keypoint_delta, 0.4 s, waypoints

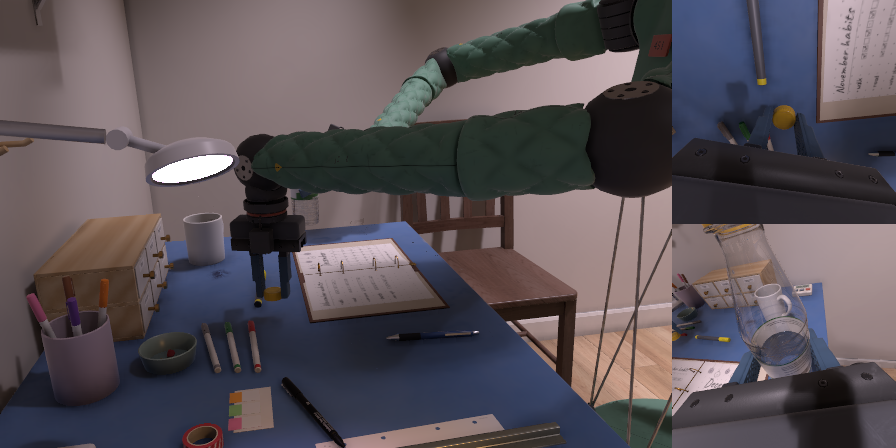R -95 288 1255, -86 34 -37, -40 -1 92, 58. L -118 360 846, 0 100 0, 98 0 -19, 30. Camera 409, -1 29 96, 100 4 0

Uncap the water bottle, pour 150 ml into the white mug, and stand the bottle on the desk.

R510532501498500507505502488 L501531499469501506529501495
